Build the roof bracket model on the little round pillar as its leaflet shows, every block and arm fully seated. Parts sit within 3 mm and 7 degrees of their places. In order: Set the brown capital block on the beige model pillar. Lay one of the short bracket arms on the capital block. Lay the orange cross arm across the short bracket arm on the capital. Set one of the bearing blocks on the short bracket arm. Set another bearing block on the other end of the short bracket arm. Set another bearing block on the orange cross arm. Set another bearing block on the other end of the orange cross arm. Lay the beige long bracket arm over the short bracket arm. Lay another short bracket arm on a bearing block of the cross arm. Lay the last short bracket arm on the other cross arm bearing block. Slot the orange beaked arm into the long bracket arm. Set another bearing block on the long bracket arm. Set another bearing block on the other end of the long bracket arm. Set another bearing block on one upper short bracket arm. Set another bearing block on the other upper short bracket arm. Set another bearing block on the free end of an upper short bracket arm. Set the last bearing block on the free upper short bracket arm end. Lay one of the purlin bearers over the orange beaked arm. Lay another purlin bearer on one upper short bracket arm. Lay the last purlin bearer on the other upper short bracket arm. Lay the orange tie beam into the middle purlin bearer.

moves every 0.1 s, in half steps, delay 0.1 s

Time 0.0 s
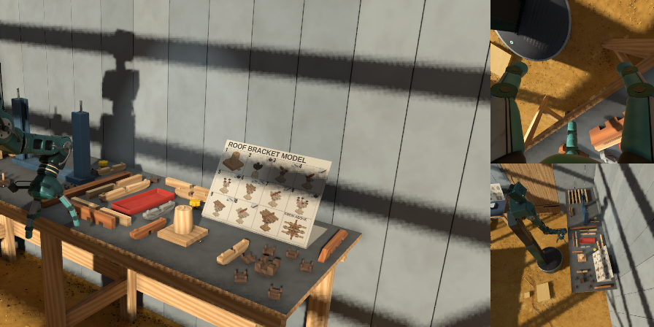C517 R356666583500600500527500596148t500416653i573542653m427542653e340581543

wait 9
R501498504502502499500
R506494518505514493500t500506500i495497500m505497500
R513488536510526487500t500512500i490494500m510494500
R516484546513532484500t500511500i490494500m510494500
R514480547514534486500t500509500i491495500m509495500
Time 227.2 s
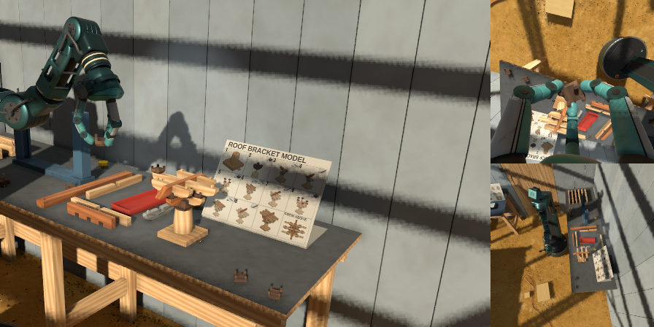C517 R422576513500600500424501564035t500474652i520512652m476514653e368569537

Ri497500499m506493497 B558500520
Ri498500499m506493497 B563501523
Ri498500499m506493497 B568501525
Ri498500499m506493497 B571501525
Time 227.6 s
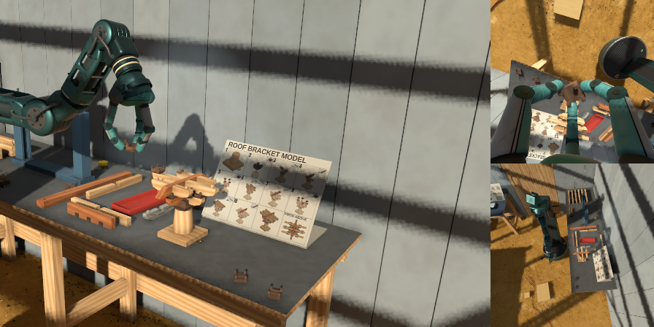C517 R443577505500600500420500560034t500474652i520512652m476514653e387569527

Ri497500500m506493497 B574502525
Ri497500500m506493497 B575502527
Ri497500499m506493497 B575502526
Ri497500499m506493497 B572502524
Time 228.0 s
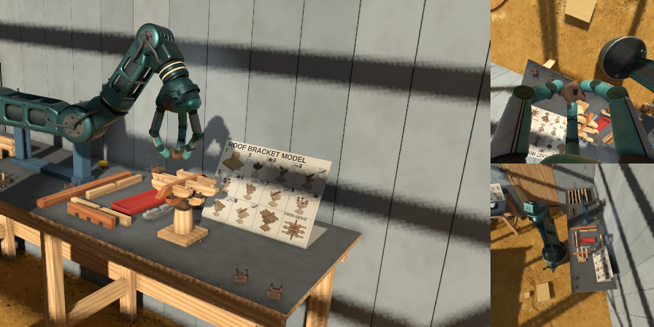C517 R470577497500600500416500555035t500474652i520512652m476514653e412569516

Ri497500499m506493497 B570502523
Ri498501499m506493497 B566502521
Ri498501499m506493497 B562502520
Ri497500499m506493497 B554501517
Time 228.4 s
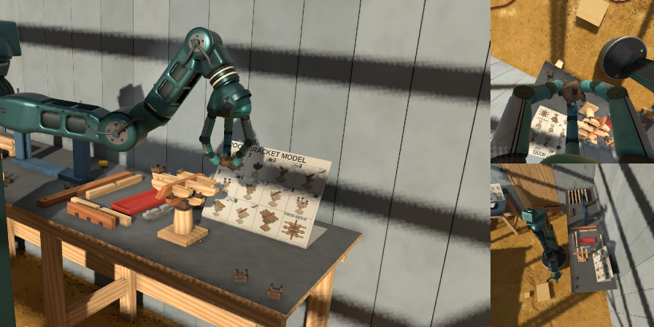C517 R497577491500600500413500549034t500474652i520512652m476514653e438568506

Ri497500500m506493497 B548501514
Ri497500500m506493497 B540501512
Ri497500499m506493497 B532501510
Ri497500499m506493497 B522501505
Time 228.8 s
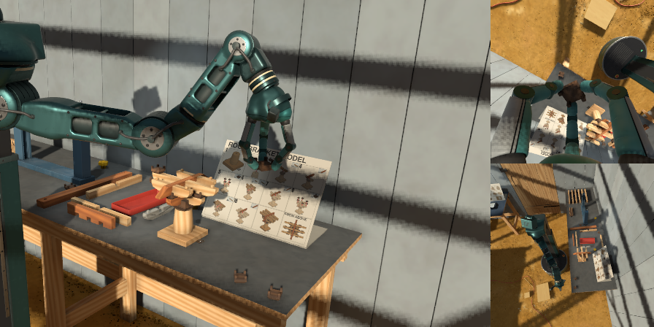C517 R516577489500600500411500545035t500474652i520512652m476514653e456568500

Ri497501499m506493497 B512501502
Ri497501499m506493497
Ri497501499m506493497
Ri497501499m506493497
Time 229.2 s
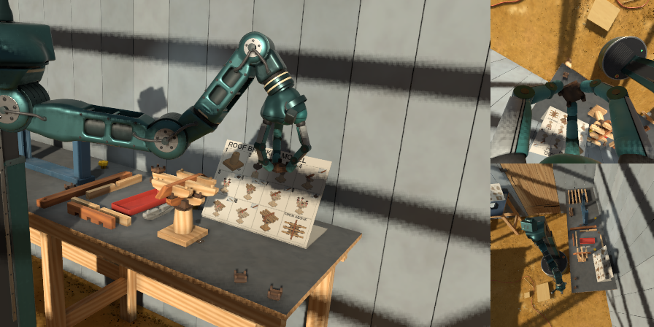C517 R522577487500600500410500544034t500474652i520512652m476514653e462568499

Ri497501499m506493497
Ri497501499m506493497
Ri497501500m506493497
Ri497501500m506493497
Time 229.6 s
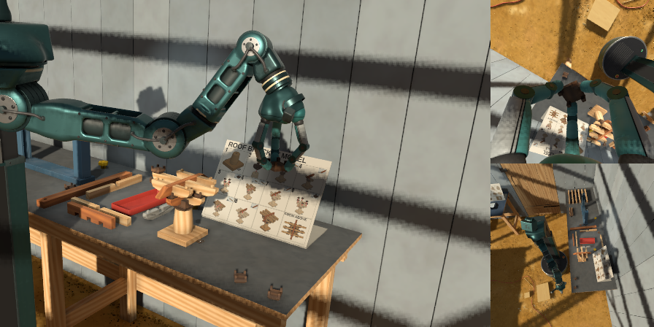C517 R521577488500600500410500544034t500474652i520512652m476514653e461569499

R497498500i497501499m506493497
Ri497500499m506493497
Ri497501499m506493497
R501500504i497501499m506493497 B500500500
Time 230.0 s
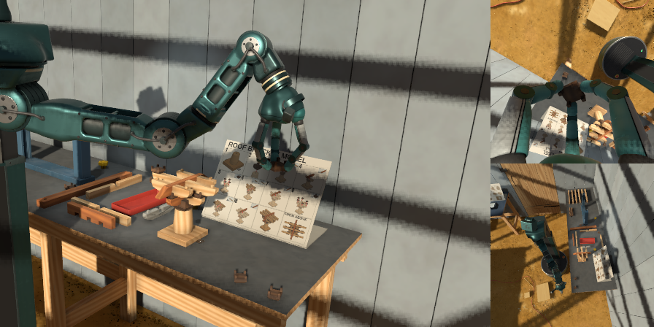C517 R521577488500600500410500544034t500474652i520512652m476514652e461569499

R500504536500496500500i497501499m506493497
R500506574500492500500i497501499m506493497
R498510606500488500500i497501500m506493497
R495510619500486500500i497501500m506493497
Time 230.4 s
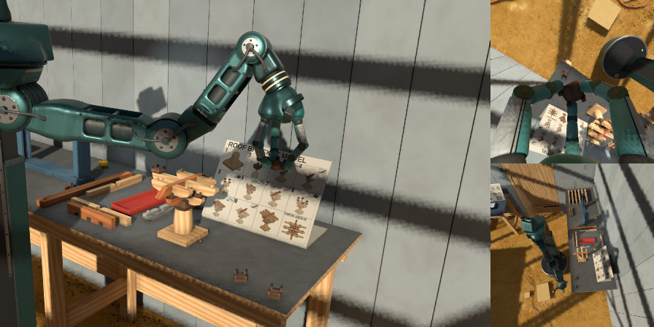C517 R521578494500600500409500542034t500474652i520512652m476514652e462570503

R490510620500486500500i497501499m506493497
R485510616500486500500i497501499m506493497
R478512614501486502500i497501499m506493497
R474512615501486502500i497501499m506493497
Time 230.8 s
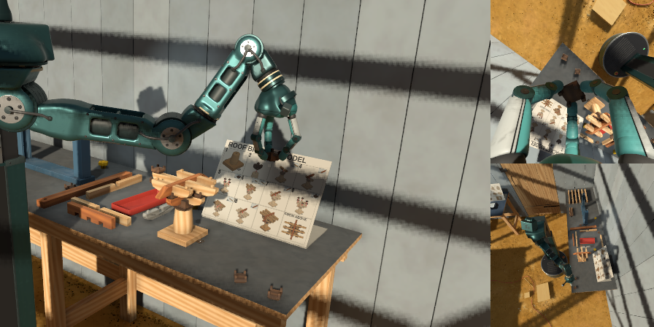C517 R519580518500600500406500533035t500474652i520512652m476514652e460572518

R468510614500486500500i497501499m506493497
R464510613500486500500i497501499m506493497
R460512611500486500500i497501500m506493497
R456512609501486502500i497501500m506493497
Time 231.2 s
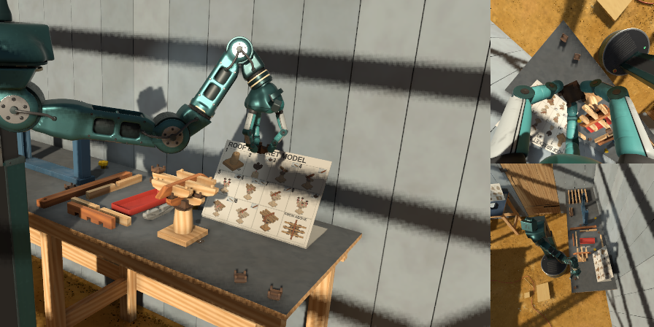C517 R513582542500600500403500523034t500474652i520512652m476514652e456575532

R449512607501486502500i497501500m506493497
R447512603500486500500i497501499m506493497
R441516603500486500500i497501499m506493497
R439520600500486500500i497501499m506493497
